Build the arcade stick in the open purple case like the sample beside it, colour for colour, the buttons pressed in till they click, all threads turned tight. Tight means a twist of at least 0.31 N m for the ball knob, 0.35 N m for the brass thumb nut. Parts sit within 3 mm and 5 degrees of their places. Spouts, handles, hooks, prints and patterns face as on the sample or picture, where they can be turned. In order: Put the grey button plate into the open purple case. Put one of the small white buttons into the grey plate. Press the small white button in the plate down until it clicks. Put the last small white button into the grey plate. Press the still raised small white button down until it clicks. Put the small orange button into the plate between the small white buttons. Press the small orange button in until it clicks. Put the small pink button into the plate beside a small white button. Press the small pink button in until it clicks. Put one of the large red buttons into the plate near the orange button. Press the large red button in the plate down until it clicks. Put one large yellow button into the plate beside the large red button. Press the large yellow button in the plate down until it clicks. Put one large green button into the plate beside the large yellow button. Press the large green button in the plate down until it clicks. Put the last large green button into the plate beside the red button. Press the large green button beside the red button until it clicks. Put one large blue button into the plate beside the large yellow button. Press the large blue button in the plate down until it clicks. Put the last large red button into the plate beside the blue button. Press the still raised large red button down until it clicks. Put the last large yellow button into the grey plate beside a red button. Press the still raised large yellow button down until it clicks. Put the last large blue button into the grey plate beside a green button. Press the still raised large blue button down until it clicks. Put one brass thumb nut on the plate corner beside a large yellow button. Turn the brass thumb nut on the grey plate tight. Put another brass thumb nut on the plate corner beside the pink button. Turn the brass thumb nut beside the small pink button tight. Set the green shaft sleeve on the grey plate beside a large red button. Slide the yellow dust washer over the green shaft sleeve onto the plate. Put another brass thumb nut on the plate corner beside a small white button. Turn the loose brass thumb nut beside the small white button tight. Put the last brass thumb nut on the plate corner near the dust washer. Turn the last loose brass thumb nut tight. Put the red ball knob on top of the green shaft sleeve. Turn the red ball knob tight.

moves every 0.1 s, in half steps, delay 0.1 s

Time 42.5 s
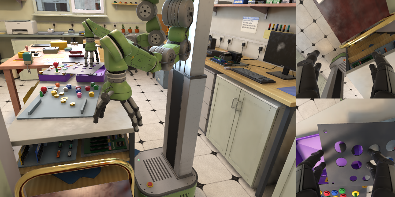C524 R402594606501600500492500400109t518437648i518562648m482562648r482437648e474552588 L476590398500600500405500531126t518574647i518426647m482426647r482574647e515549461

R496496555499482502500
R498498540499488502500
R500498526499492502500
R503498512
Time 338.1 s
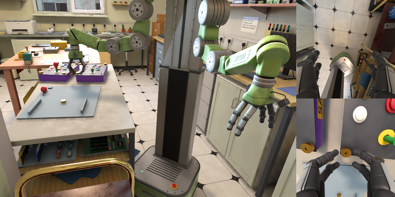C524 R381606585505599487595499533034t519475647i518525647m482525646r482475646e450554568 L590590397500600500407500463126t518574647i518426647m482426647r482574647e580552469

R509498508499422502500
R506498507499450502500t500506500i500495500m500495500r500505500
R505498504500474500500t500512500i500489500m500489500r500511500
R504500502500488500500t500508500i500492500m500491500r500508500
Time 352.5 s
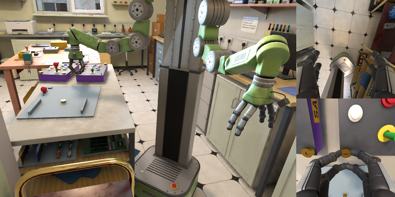C524 R380606585501599486600500502018t517485645i518518646m482504640r482496640e451558568 L590590397500600500407500463126t518574647i518426647m482426647r482574647e580552469

R488496508500620500500
R489496511500620500500
R490496513502618501500
R494496515502618501500
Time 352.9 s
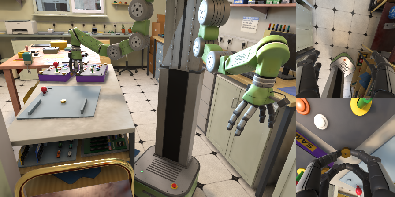C524 R377606587491599490567499426018t517484645i518518646m482504640r482496640e452565567 L590590397500600500407500463126t518574647i518426647m482426647r482574647e580552469

R496496515502618501500
R499496517500620500500
R501496518500618500500
R506496518502620501500
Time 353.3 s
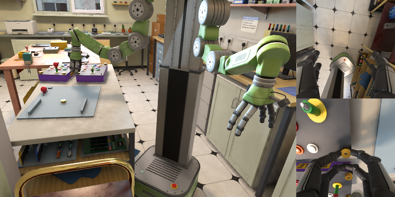C524 R376606590487599501490500400018t517484645i518518646m482504640r482496640e453569566 L590590397500600500407500463126t518574647i518426647m482426647r482574647e580552469

R509496515502620501500
R512496514502620501500
R512496512500618500500
R514496508500618500500
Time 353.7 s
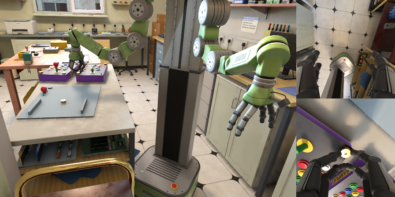C524 R378607592492599511419500441018t517484645i518517645m482504640r482496640e452571565 L590590397500600500407500463126t518574647i518426647m482426647r482574647e580552469

R515496506501620498500
R516496503501620498500t502538473i499447454
R515496500500620500500t502537475i499448457m500462467r500538468
R514496497500604500500t500520491i499470485m500479487r500521488
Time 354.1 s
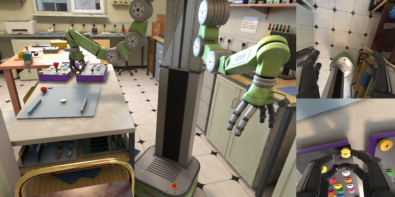C524 R381607593503599513402500521018t518484645i518517645m482504640r482496640e449570565 L590590397500600500407500463126t518574647i518426647m482426647r482574647e580552469

R510496498500576500500t499500500i500500501m500499500r500501500
R505498498500548500500t498499500i500501500m500501500r500499500
R504498500500528500500t499499500i500502500m500501500
R504498500498514499500t499500499i500502499m500501499r500499499
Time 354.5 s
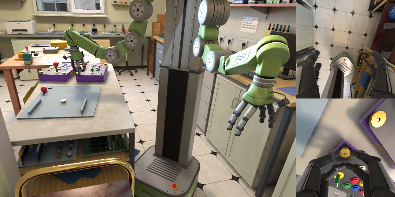C524 R383606592509599510429499571022t518480646i518518646m482506642r482494642e447568566 L590590397500600500407500463126t518574647i518426647m482426647r482574647e580552469

Rt500499499i500503500m500502500r500498500
R502500501500502500500t500495500i500505500m500511503r500489503
Rt501493501m500514504r500487504e505472498
Rt501495501m500513504r500487504
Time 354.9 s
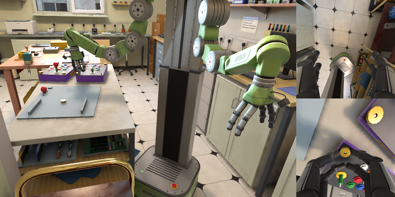C524 R383606592510599509434500575027t517479645i518521646m482509642r482491642e447567566 L590590397500600500407500463126t518574647i518426647m482426647r482574647e580552469

Rt501499501i500502501m500509503r500491503
R501498503500484500500m500505502r500494502
R500498504500462500500m500503501
R497498507500432500500m500502500
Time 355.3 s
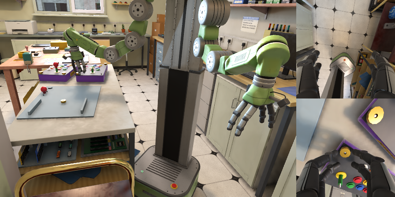C524 R383606592510599510432500573035t518474646i518525647m482523646r482477646e447567566 L590590397500600500407500463126t518574647i518426647m482426647r482574647e580552469

R492498508500406500500
R489498506500388500500m500501500r500499500
R486500503500384500500
R487498501500384500500
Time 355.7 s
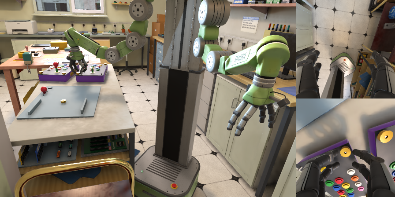C524 R381606593503599513402500521035t518475647i518525647m482525646r482476646e449569565 L590590397500600500407500463126t518574647i518426647m482426647r482574647e580552469

R487498499500384500500
R487498494500384500500
R491500492500384500500
R491498490499382502500
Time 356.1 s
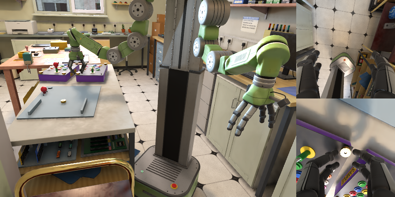C524 R378606593492599511419500442035t518475647i518525647m482525646r482475646e452569565 L590590397500600500407500463126t518574647i518426647m482426647r482574647e580552469

R494498489499384502500
R497498486500384500500
R502498486500384500500
R504500486500384500500
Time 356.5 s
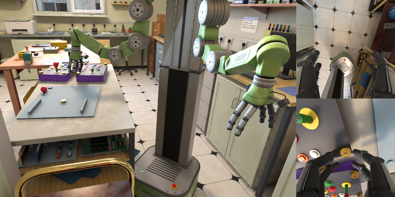C524 R376606590486599501488500401035t518475647i518525647m482525646r482475646e453568565 L590590397500600500407500463126t518574647i518426647m482426647r482574647e580552469

R506498487500382500500
R509498489500382500500
R513498490500382500500
R517498492500384500500
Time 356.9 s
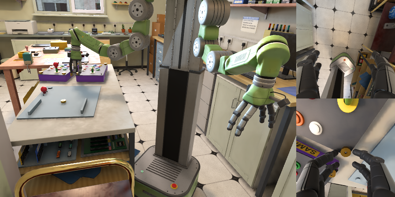C524 R377606586490599491566500425035t518475647i518525647m482525646r482475646e453564567 L590590397500600500407500463126t518574647i518426647m482426647r482574647e580552469

R517498496500384500500
R516498498499400502500
R511498500499426502500i500499500
R508498501500452500500t500506500i500493500m500494500r500506500
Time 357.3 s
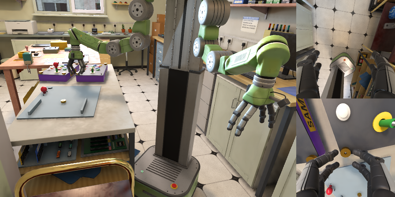C524 R380606585499599486600500493035t518475647i518525647m482525646r482475646e451558567 L590590397500600500407500463126t518574647i518426647m482426647r482574647e580552469

R506498502500474500500t500512500i500488500m500489500r500511500
R504498502500490500500t500506500i500494500m500494500r500506500
Rt500512495i500481492m500481493r500518493
Rt500528484i500459474m500462477r500538477
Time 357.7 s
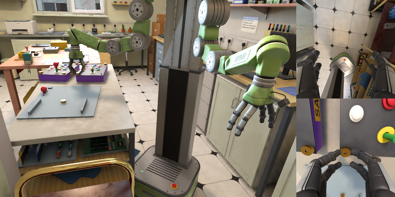C524 R381606585502599487599500517023t518481647i518520648m482517647r482483647e451556568 L590590397500600500407500463126t518574647i518426647m482426647r482574647e580552469

Rt500541471i500445453m500450457r500550457
Rt500541470i500446453m500460464r500540464
Rt500543470i500445452m500459464r500541464
hold
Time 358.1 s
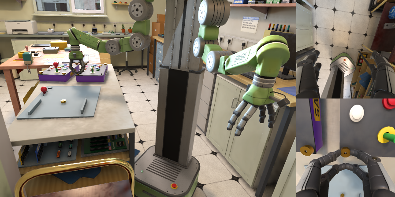C524 R381606585503599486599500516018t518484645i518517646m482504640r482495640e451556567 L590590397500600500407500463126t518574647i518426647m482426647r482574647e580552469

Rt500541471i500444451
hold
R504494502
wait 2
R499492502500540500500
R492494503500580500500
R489494504502600501500
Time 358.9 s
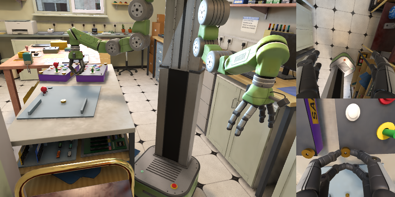C524 R380606585501599486600499499018t518484645i518517646m482504641r482496640e451557568 L590590397500600500407500463126t518574647i518426647m482426647r482574647e580552469

R491494507502602501500
R492494509501602503500
R493494512499602502500
R494494513500602500500
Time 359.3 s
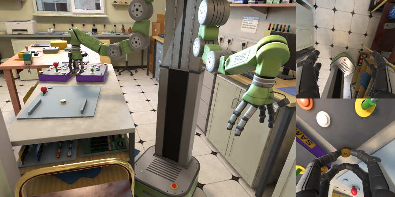C524 R377606586491599489575500433018t518484645i518518646m482504641r482496640e452563567 L590590397500600500407500463126t518574647i518426647m482426647r482574647e580552469

R496494514500602500500
R498494514502602501500
R502494516502602501500
R504494517501600498500
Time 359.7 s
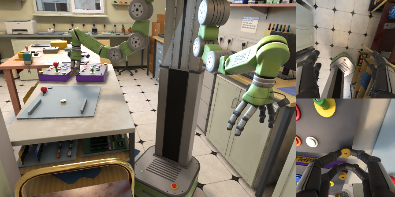C524 R376606589486599498512500401018t518484645i518518646m482504641r482496640e454568566 L590590397500600500407500463126t518574647i518426647m482426647r482574647e580552469

R504494515501598498500
R507494514500586500500
R506494511500566500500
R505494509500538500500
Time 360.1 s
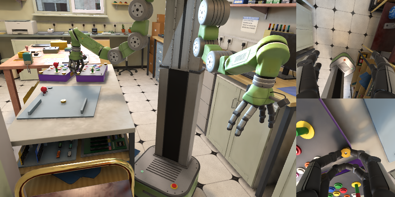C524 R377606591488599506450499413018t518484645i518518646m482504641r482496640e453570565 L590590397500600500407500463126t518574647i518426647m482426647r482574647e580552469

hold
R503494503
hold
R503494503501506498500
R506494507501530498500
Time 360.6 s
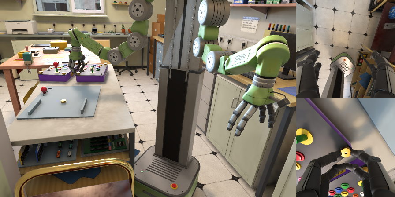C524 R377606592488599508441499419017t517484645i518518646m482504641r482496640e453570565 L590590397500600500407500463126t518574647i518426647m482426647r482574647e580552469

R509494508500556500500
R509494508500570500500
R511494509500570500500
R508494506501546498500
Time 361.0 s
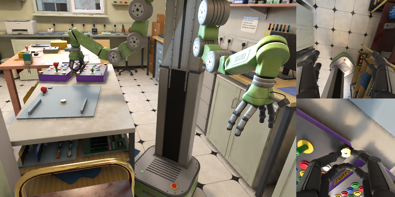C524 R378606593491599511419499441018t517484645i518517646m482504641r482496640e452570565 L590590397500600500407500463126t518574647i518426647m482426647r482574647e580552469

R505494504501520498500
hold
hold
R507494503500528500500
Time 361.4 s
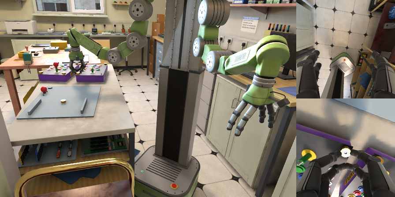C524 R378606593494599513409500458018t516484645i518518646m482504641r482496640e452570565 L590590397500600500407500463126t518574647i518426647m482426647r482574647e580552469

R511494505500550500500
R509494504500542500500t503541471i499444451m500459463
Ri499444451
Ri498444451
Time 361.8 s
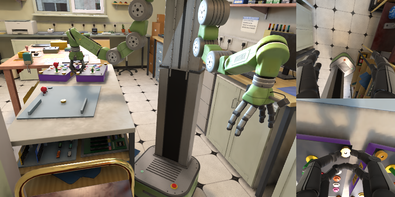C524 R379606593496599514402500478018t516484645i518518646m482504641r482496640e451570565 L590590397500600500407500463126t518574647i518426647m482426647r482574647e580552469

Ri498444451
Rt502533481i498452467m500467475r500533475
Rt501512495i499481492m500487493r500513493
Rt500499500i500500501m500500501r500500501
Rt500499500i500501500m500501500r500499500
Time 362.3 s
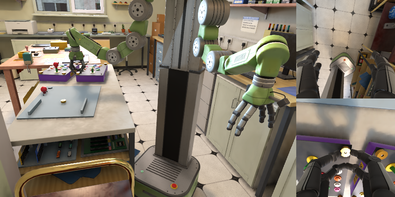C524 R379606593497599514402500480020t517483646i518518646m482505641r482495641e451570565 L590590397500600500407500463126t518574647i518426647m482426647r482574647e580552469

Rt500499500i500501500m500501500r500499500
Rt500498499i500500499m500501499r500499499
Rt500494500i500503499m500507501r500493501
Rt501493501i500505499m500514503r500487503
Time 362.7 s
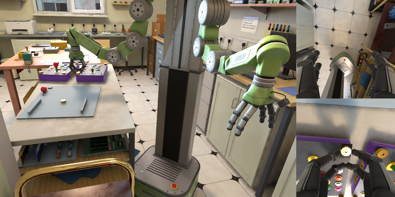C524 R380606594497599514402500481026t517481645i518522647m482507642r482492642e451570565 L590590397500600500407500463126t518574647i518426647m482426647r482574647e580552469

Rt501495501i500505500m500515504r500485504
Ri500503500m500512503r500488503
Rm500507502r500492502
Rm500504501
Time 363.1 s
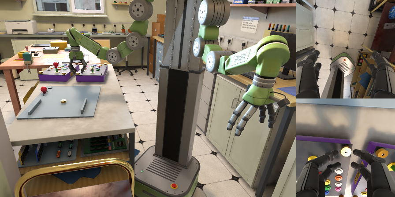C524 R380606594497599514402500481036t518475646i518527646m482522645r482478645e451570565 L590590397500600500407500463126t518574647i518426647m482426647r482574647e580552469

R502498501i500499500m500503501
hold
R502496501
hold
hold
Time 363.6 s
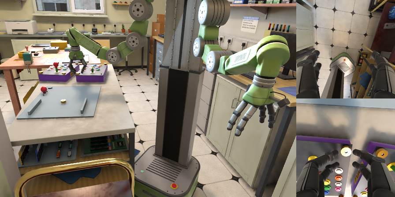C524 R380605594497599514402500481035t518475646i518526646m482526647r482475646e451570565 L590590397500600500407500463126t518574647i518426647m482426647r482574647e580552469

hold
hold
hold
R502502501
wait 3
